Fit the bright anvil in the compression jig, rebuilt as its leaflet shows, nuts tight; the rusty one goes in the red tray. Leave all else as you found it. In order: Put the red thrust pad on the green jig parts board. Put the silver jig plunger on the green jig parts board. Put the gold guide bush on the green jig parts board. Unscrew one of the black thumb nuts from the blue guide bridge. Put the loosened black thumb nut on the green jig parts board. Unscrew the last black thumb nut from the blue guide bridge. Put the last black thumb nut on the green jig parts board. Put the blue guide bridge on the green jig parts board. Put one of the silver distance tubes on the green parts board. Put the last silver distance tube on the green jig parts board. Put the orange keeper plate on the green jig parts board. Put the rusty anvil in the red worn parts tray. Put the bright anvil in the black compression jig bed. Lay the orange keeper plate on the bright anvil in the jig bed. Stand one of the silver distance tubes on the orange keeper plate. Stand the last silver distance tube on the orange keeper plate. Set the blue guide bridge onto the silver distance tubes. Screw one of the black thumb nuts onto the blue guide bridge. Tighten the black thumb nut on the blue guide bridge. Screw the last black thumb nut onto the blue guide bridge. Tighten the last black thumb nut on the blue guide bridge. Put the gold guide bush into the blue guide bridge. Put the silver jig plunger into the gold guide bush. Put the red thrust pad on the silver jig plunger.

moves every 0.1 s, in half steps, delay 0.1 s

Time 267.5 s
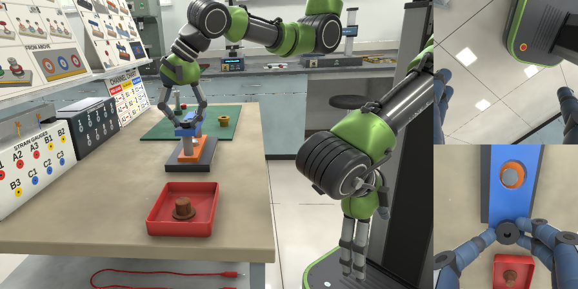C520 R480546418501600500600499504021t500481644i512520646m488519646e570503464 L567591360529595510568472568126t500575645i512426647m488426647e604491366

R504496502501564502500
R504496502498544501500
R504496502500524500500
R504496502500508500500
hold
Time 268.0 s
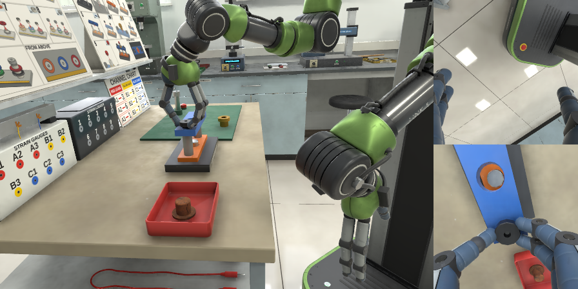C520 R480546418500600500595500468021t500481644i512520646m488519646e568502461 L567591360529595510568472568126t500575645i512426647m488426647e604491366

hold
R506496501501524502500
R506496501501548502500
R506496501500564500500
R506496501500566500500
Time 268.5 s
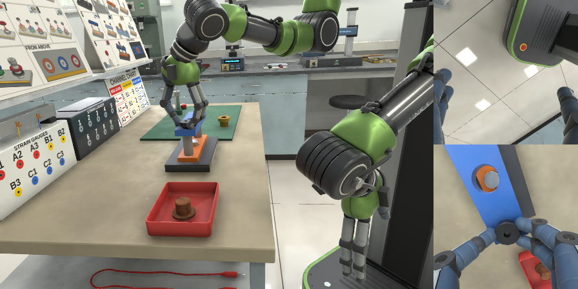C520 R480546418500600500590500457021t500481644i512520646m488519646e566501459 L567591360529595510568472568126t500575645i512426647m488426647e604491366

R506496501500546500500
hold
hold
hold
R504496500500508500500t500522491i500484494m500484494
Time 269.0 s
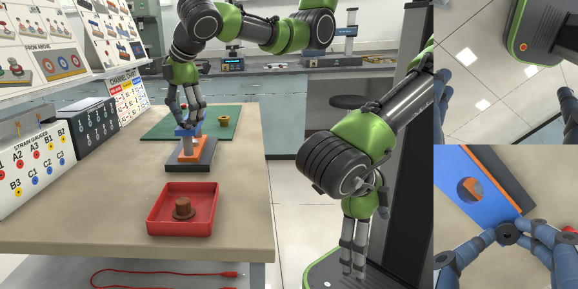C520 R480546418500600500574500432021t500481644i512519646m488519646e563500457 L567591360529595510568472568126t500575645i512426647m488426647e604491367

R504496500500512500500t500508497i500494498m500494498
Rt500499500i500501500m500501500
Rt500498500i500502500m500502500
R502496499501498502500t500497500i500504500m500503500
R502492499500492500500t500497500i500504500m500504500
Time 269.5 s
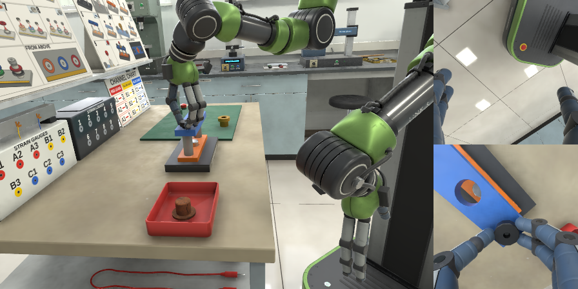C520 R480546418500600500570500429026t500478645i512520646m488521646e562499456 L567591360529595510568472568126t500575645i512426647m488426647e604491366

R503482501t500490500i500510500m500510500
R502472503500496500500t500490500m500509500
R500460519t500493500
R498454539i500503500
R497464572500498500500
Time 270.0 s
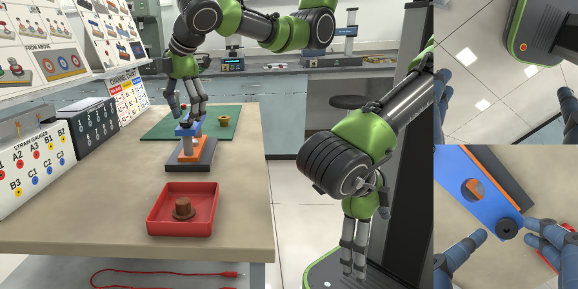C520 R480541419500600500573500431046t500467645i512530646m488531646e563499456 L567591360529595510568472568126t500575645i512426647m488426647e604491366

R495480599
R493494619500496500500
R493500626
R493506626
R492512625503498501500
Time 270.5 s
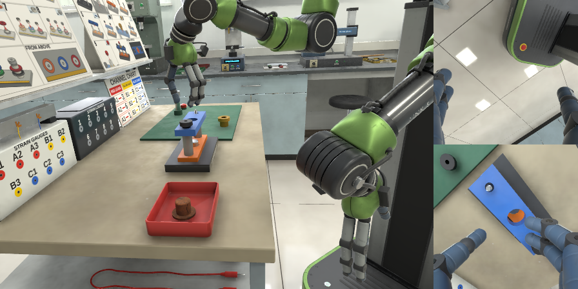C520 R478537440500600499574499433047t500467645i512531646m488532646e567502465 L567591360529595510568472568126t500575645i512426647m488426647e604491366

R493524622
R495538618501496502500
R495560606
R495578588500498500500
R499592559
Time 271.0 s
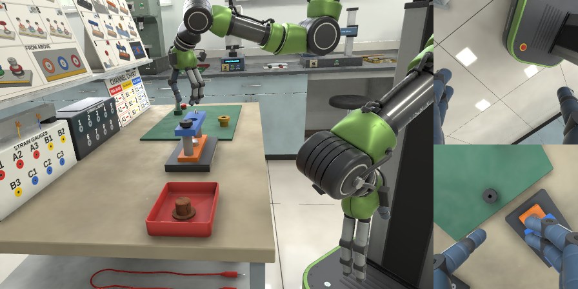C520 R476544467500600499575500434047t500467645i512531646m488532646e573504473 L567591360529595510568472568126t500575645i512426647m488426647e603491366

R499592533
R501576513
R502550503
R503526501
hold
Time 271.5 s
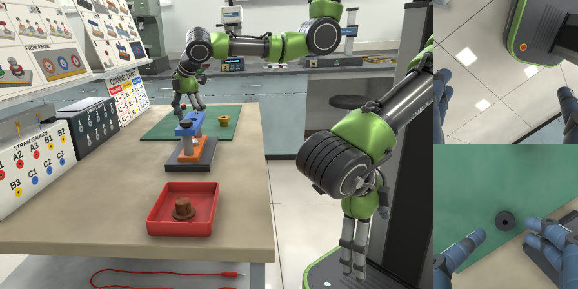C520 R475562475501600500576499435047t500467645i512531646m488532646e575505475 L567591360529595510568472568126t500575645i512426647m488426647e603491366

hold
hold
R503504501
R501512502
R501520502501498502500
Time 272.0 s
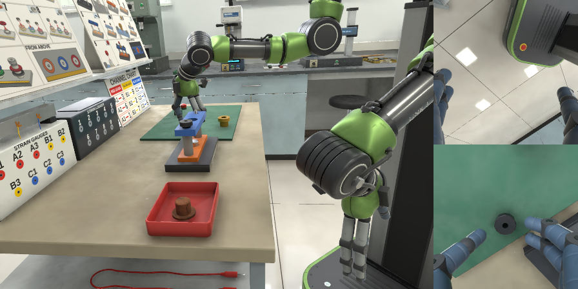C520 R476564476500600500576500435047t500467645i512531646m488532646e575505475 L567591360529595510568472568126t500575645i512426647m488426647e603491366

R501520502
R501518502
R503514501
R503508501
hold
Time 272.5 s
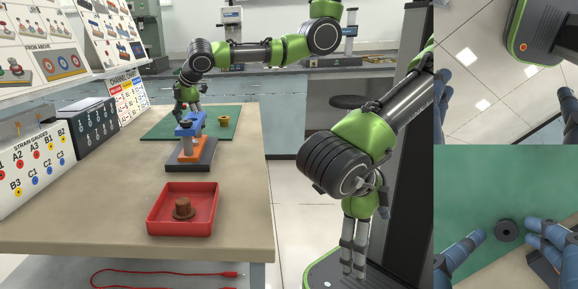C520 R475569476500600500576500435047t500467645i512531646m488532646e575505475 L567591360529595510568472568126t500575645i512426647m488426647e603491366

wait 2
R502502499t500507500i500492500m500492500
R500504500t500511500i500489500m500488500
R500504500t500511500i500489500m500488500
Rt500510500i500490500m500494500
Rt500503499i500497499m500497499
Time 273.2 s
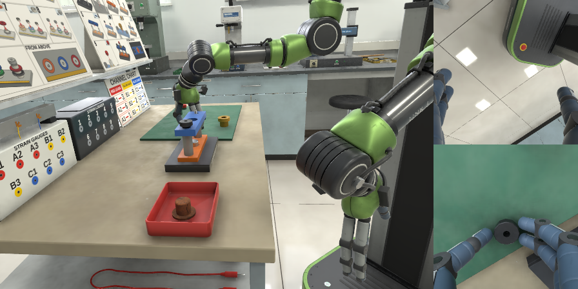C520 R475570476500600500576500435029t500476645i512522646m488522647e574505475 L567591360529595510568472568126t500575645i512426647m488426647e603491366

R503498501t500507498i500494498m500494498
R503496501498500497500t500513495i500489496m500489496
R503488501495500496500t500513495
R501472502t500514495i500487496m500489497
R502454499t500509497i500491497m500493498
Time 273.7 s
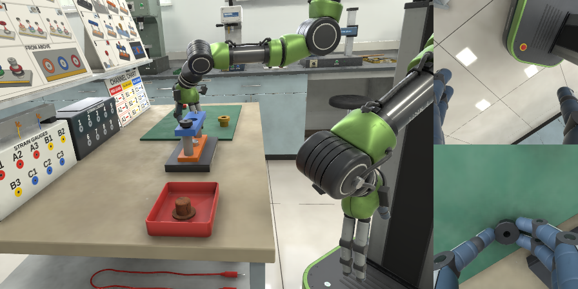C520 R475569476501600499576499435023t500479644i512521646m488519646e574504475 L567591360529595510568472568126t500575645i512426647m488426647e603491366

R502434499499500498500
R503418498i500490497m500492497
R505406492500496500500t500511496i500489496m500491497
R508406483500490500500t500513496i500487496m500489497
R514420466500480500500
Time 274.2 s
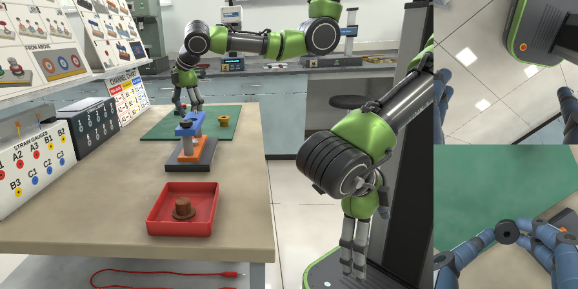C520 R475555476502600498577497436023t500479644i512521646m488519646e574504475 L567591360529595510568472568126t500575645i512426647m488426647e603491366

R519436451502470499500
R523456439502462499500t500514495
R525468433500458500500
R525476430499458498500
R526478432499458498500
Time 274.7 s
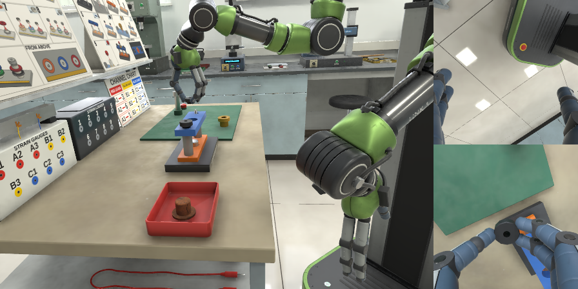C520 R479541465502600499589498455023t500479644i512520646m488518646e576505474 L567591360529595510568472568126t500575645i512426647m488426647e603491366

R522482437500462500500
R520486445498468501500
R516498462498476501500
R510506478
R505508490499494498500
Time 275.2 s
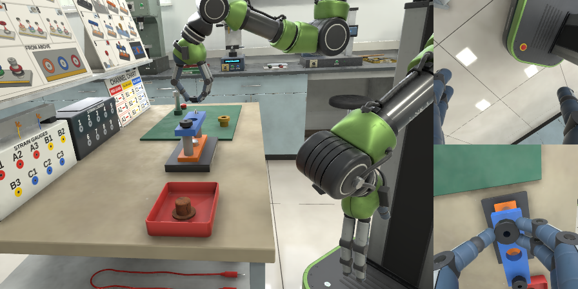C520 R484538452502600500598498481023t500479644i512520646m488518646e579505473 L567591360529595510568472568126t500575645i512426647m488426647e603491366

hold
R503500501
hold
hold
R502504499499500503500
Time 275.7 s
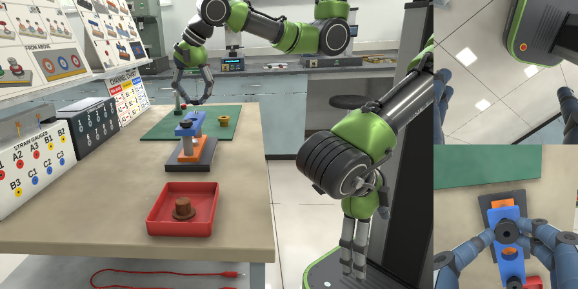C520 R484540450503600500599497484023t500479644i512520646m488518646e579505473 L567591360529595510568472568126t500575645i512426647m488426647e603491366

R499510498
R499514498
R500516500499498503500
R502516499
R503516501
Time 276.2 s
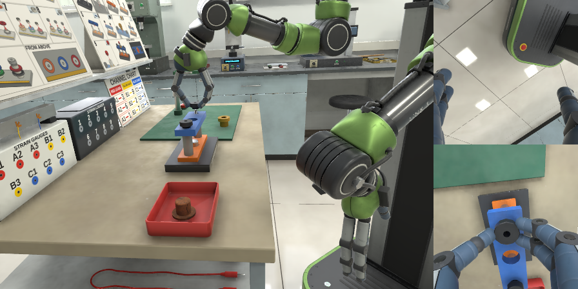C520 R484543450502600499599498485023t500479644i512520646m488518646e580505473 L567591360529595510568472568126t500575645i512426647m488426647e603491366

hold
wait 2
R503498501
hold
R503498501500502500500t500510497i500490497m500492497
R503498501500508500500t500503499i500497499m500497499
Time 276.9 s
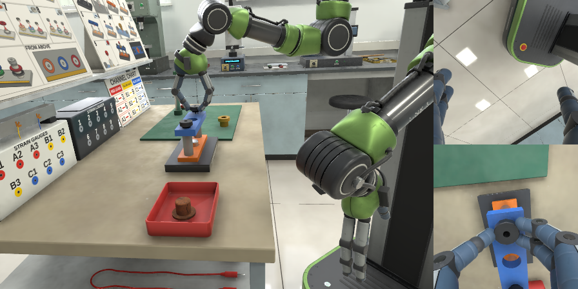C520 R483544450501600499599499485023t500479644i512520646m488518646e581506473 L567591360529595510568472568126t500575645i512426647m488426647e603491366

R503498501500512500500t500499500i500501500m500501500
R508496498501510502500t500498500i500502500m500502500
R513496494502504503500t500497500i500503500m500503500
R520496487t500497500i500504500m500504500
R524496478501500502500t500488500i500512500m500514500
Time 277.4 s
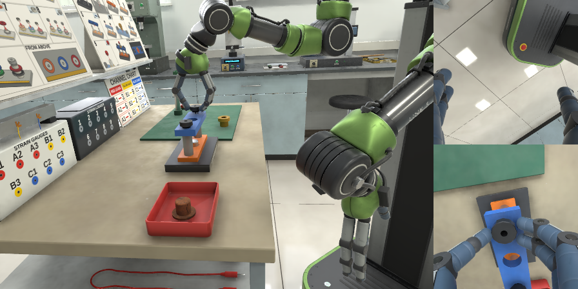C520 R484544449500600500598500479031t500474645i512523646m488521646e582506473 L567591360529595510568472568126t500575645i512426647m488426647e603491366

R530498468t500479499i500519500m500521500
R534498460t500470498i500525500m500527500
R538498463t500467497i500526500m500526500
R537498473t500485500
R526500500t500498501
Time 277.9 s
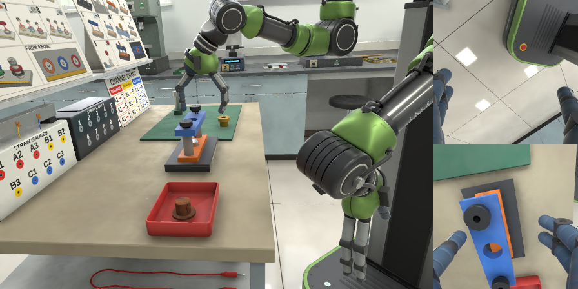C520 R491544442500600500598500479098t500437644i512552647m488552647e585506474 L567591360529595510568472568126t500575645i512426647m488426647e603491366

R515500533t500505502
R523498556t500504501
R541498564
R558500553
R565500530t500510502
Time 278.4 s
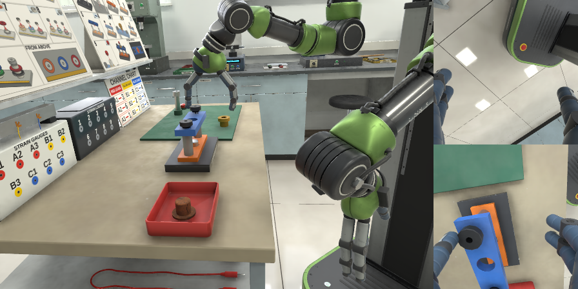C520 R496544450500600500598500479109t500431643i512558647m488557647e592506477 L566591360529595510568472568126t500575645i512426647m488426647e603491366

R550498490t500513503
R524498459t500507501
R486500438t500501500
R460500435t500498500
R445500452
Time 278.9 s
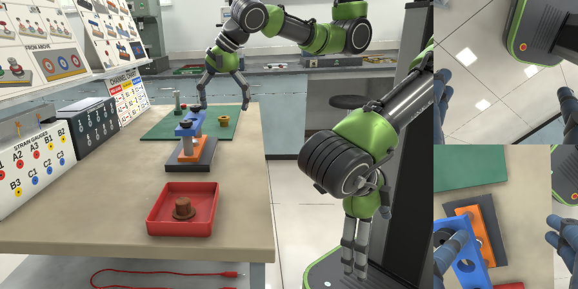C520 R503544445500600500598500479094t500446646i512558647m488557647e597506480 L567591360529595510568472568126t500575645i512426647m488426647e603490366

R442498474t500492499
R460498511t500493499
R485498540t500498499
R517498562
R542498565t500501500
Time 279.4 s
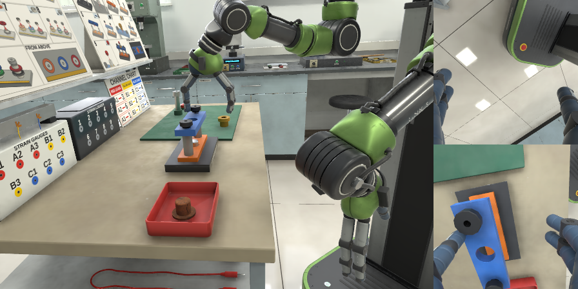C520 R493544445500600500598500479101t500439645i512558647m488557647e588506475 L567591360529595510568472568126t500575645i512426647m488426647e603491366

R560500552
R564500529t500510503
R549500491t500512503
R523498460
R488500439t500501500
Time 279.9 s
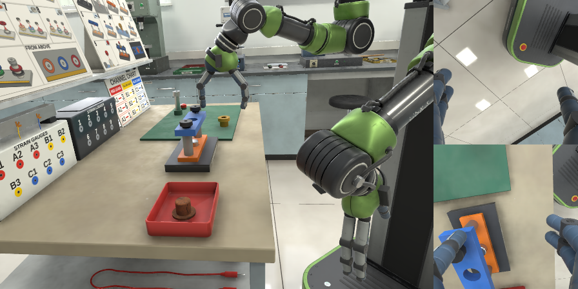C520 R504544451500600500598500479098t500442646i512558647m488557647e599506480 L567591360529595510568472568126t500575645i512426647m488426647e603491366

R462500434t500498499
R445500449t500496499
R440498476t500492499
R458498512t500493499
R485498540t500498500
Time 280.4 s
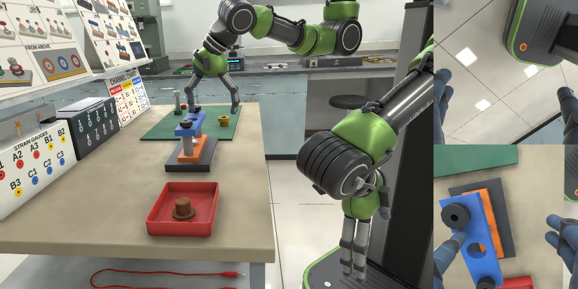C520 R495545441500600500598500479099t500441646i512558647m488557647e589506475 L567591360529595510568472568126t500575645i512426647m488426647e603490366

R518498560
R542498565t500501500
R560500552
R564500529t500510502
R550498490t500512502
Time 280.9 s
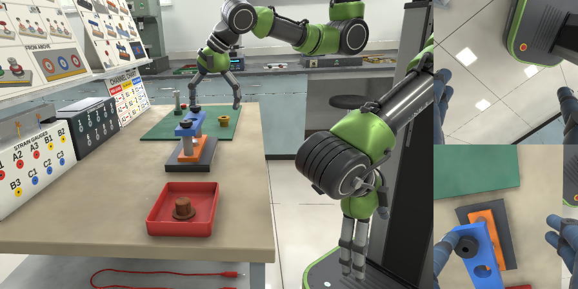C520 R499544452500600500598500479106t500434644i512558647m488557647e595506478 L567591360529595510568472568126t500575645i512426647m488426647e603491366

R523498460
R487500440t500501500
R460500435t500498500
R445500449t500496500
R442498470t500491499
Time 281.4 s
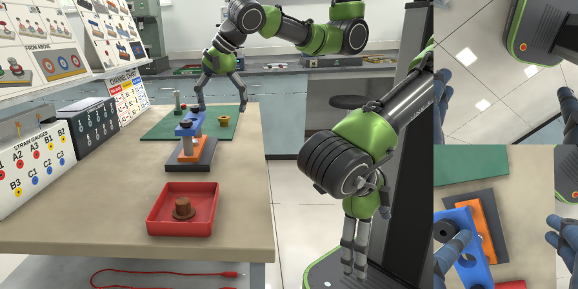C520 R500545443500600500598500479092t500449646i512558647m488557647e594506478 L567591360529595510568472568126t500575645i512426647m488426647e603490366

R459498490
Rt500498500
hold
Rt500501500
hold
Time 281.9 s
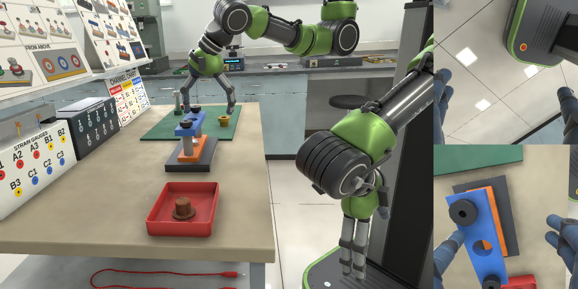C520 R493544440500600500598500479100t500440646i512558647m488557647e587506474 L567591360529595510568472568126t500575645i512426647m488426647e603491366

R502500503
R501500521
R503500543
R521498562
R542498565
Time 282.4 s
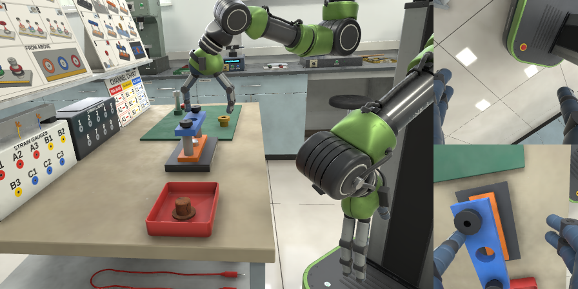C520 R493545445500600500598500479100t500440645i512558647m488557647e588506475 L567591360529595510568472568126t500575645i512426647m488426647e603491366

R561500554
R566498528t500510502
R550498490t500512503
R522498459t500506501
R486500438t500501500
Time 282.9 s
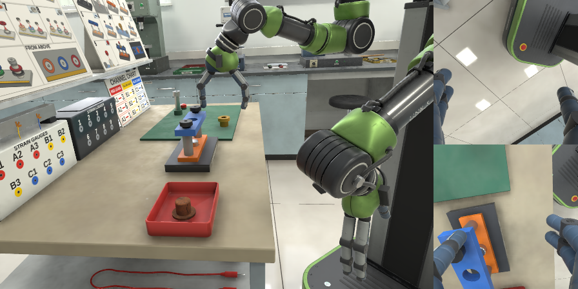C520 R504544451500600500598500479098t500442646i512558647m488557647e600506480 L567591360529595510568472568126t500575645i512426647m488426647e603491366

R460500435t500498500
R445500452
R443498476t500492499
R460498511t500491498
R485498540t500497499
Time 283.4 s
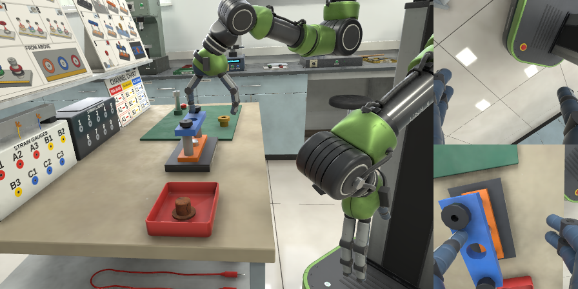C520 R495545441500600500598500479099t500442646i512558647m488557647e589506475 L567591360529595510568472568126t500575645i512426647m488426647e603490366

R516498561t500500499
R542498565t500501500
R560498552t500504501
R564498529t500510503
R549498491t500512503
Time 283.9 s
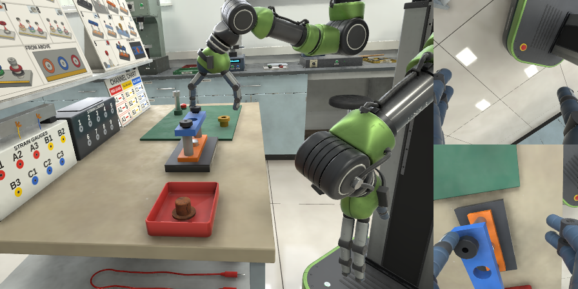C520 R500545453500600500598500479106t500434644i512558647m488557647e595506478 L566591360529595510568472568126t500575645i512426647m488426647e603491366

R523500460
R488500439t500501500
R460500435t500498500
R444498450
R442498474t500492499
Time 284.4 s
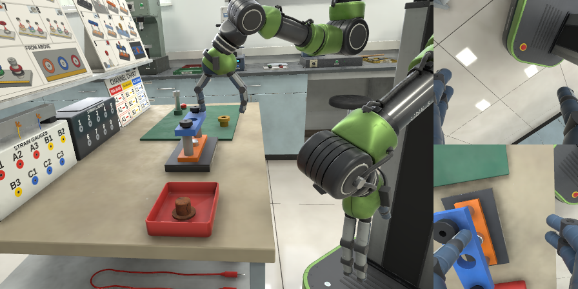C520 R500545443500600500598500479092t500448647i512558647m488557647e595506478 L567591360529595510568472568126t500575645i512426647m488426647e603490366

R460498511t500491498
R486498542t500498499
R517498562
R542498565
R560500552t500505501
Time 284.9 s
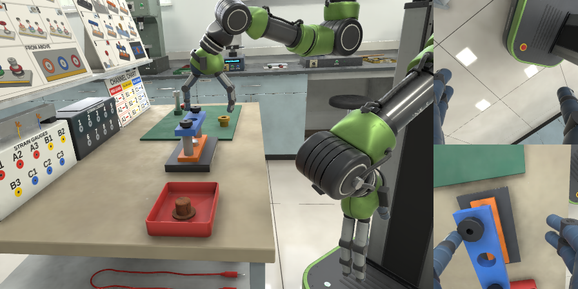C520 R494545448500600500598500480106t500434644i512558647m488557647e590506476 L567591360529595510568472568126t500575645i512426647m488426647e603491366

R565498526t500510503
R549498489t500512503
R522498459t500506501
R487500440t500501500
R460500435t500498499
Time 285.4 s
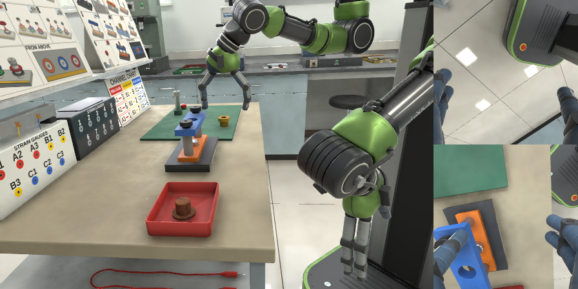C520 R504545448499600500598501479097t500444646i512558647m488557647e599506480 L567591360529595510568472568126t500575645i512426647m488426647e603491366

R445500452t500496499
R440498476t500492499
R461498512t500493499
R486498542t500498500
R519498561
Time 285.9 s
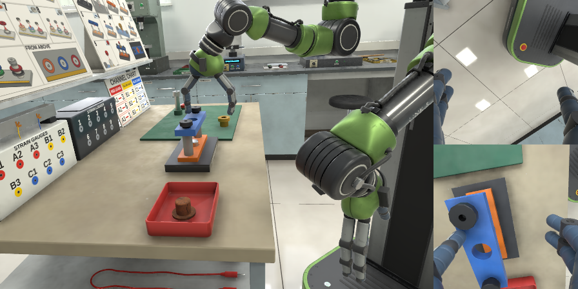C520 R493545442500600500598500479100t500440645i512558647m488557647e587506475 L567591360529595510568472568126t500575645i512426647m488426647e603491366

R542498565
R560500552t500504501
R564500529t500511502
R548500490t500512502
R522498459t500506501
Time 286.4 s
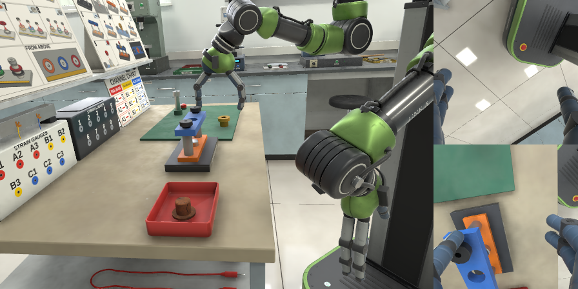C520 R502545453500600500598500479100t500440645i512558647m488557647e598506479 L567591360529595510568472568126t500575645i512426647m488426647e603491366

R488500439t500500501
R460500435t500498500
R445500452
R440498471t500492498
R459498490t500491498
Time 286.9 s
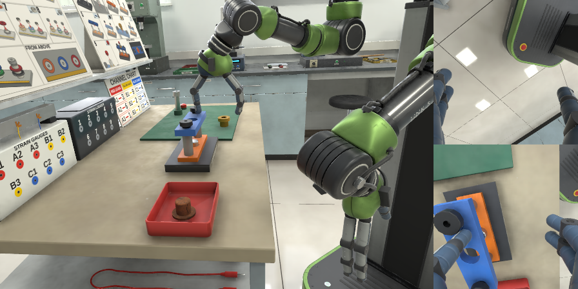C520 R497545441500600501598500479096t500445646i512558647m488557647e591506477 L567591360529595510568472568126t500575645i512426647m488426647e603490366

Rt500497499
hold
Rt500501501
hold
R502498503
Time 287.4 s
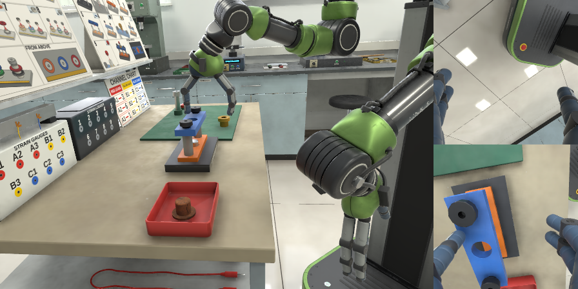C520 R494545440500600500598500479100t500440645i512558647m488557647e587506475 L567591360529595510568472568126t500575645i512426647m488426647e603491366

R499500522
R502500541
R520500560
R542498565
R558498553t500504500
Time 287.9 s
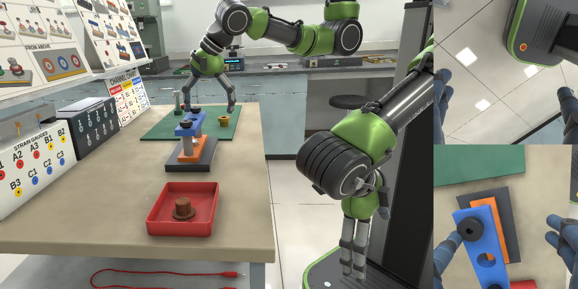C520 R494545447500600500598500480106t500434645i512558647m488557647e589506476 L567591360529595510568472568126t500575645i512426647m488426647e603491366

R566498528t500510501
R550498490t500511502
R523500460
R486500438t500501500
R459500433t500498500
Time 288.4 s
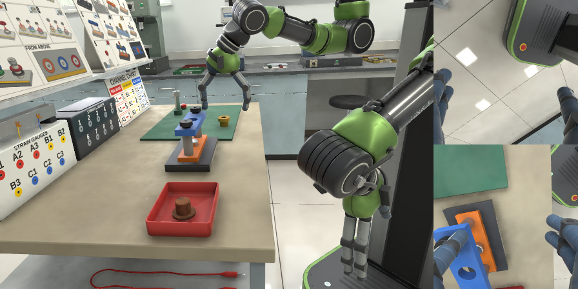C520 R504545449499600500598501479097t500443646i512558647m488557647e599506480 L567591360529595510568472568126t500575645i512426647m488426647e603491366

R445498449
R442498474t500491499
R458498512t500492499
R486498542t500498500
R519498561
